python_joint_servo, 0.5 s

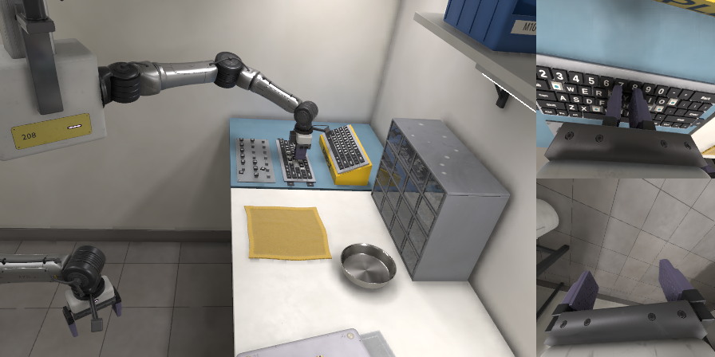R joints 52 17 -59 81 51 -98 51, 560 -83 695, 0 0 -100, 0 -100 0, 94. L joints 76 92 -97 65 100 -71 28, 314 787 777, 0 0 -100, 84 -54 0, 15. Torso joints 198. Camera 1301 -225 1591, -63 55 -55, 61 79 9
right.servo_j([0.900, 0.301, -1.038, 1.413, 0.889, -1.714, 0.886])
right.gripper.move(0.094)
left.servo_j([1.329, 1.606, -1.693, 1.129, 1.741, -1.244, 0.494])
left.gripper.move(0.015)
torso.move(0.198)

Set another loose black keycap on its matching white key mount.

right.servo_j([0.900, 0.302, -1.038, 1.413, 0.889, -1.714, 0.884])
left.servo_j([1.327, 1.607, -1.695, 1.137, 1.740, -1.240, 0.500])
left.gripper.move(0.030)
